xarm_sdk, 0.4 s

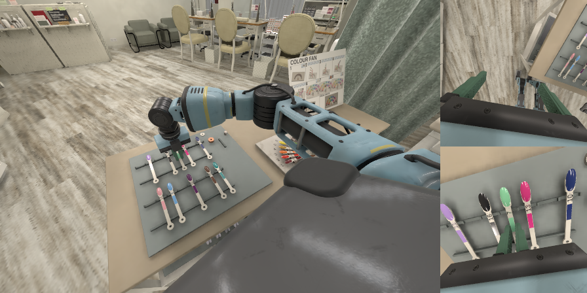R 595 -144 26, -1 -1 -100, -13 -99 1, 9. L 423 287 301, 0 0 -100, 0 -100 0, 110. Base. Head -37 47. Camera 198 -48 485, 54 -41 -73, -61 -79 0
right.set_servo_cartesian([595.4, -143.6, 26.4, 179.2, 0.4, -7.7])
right.set_gripper_position(69)
left.set_servo_cartesian([422.6, 287.2, 300.6, 180.0, -0.1, 0.0])
left.set_gripper_position(850)
base.move(0.0, 0.0, 0.0)
head.move(-37.4, 47.0)

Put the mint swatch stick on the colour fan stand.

right.set_servo_cartesian([595.5, -143.3, 33.3, 179.1, 0.5, -7.7])
right.set_gripper_position(0)
left.set_servo_cartesian([422.6, 287.3, 300.6, 180.0, -0.1, 0.0])
base.move(0.0, 0.2, 0.0)
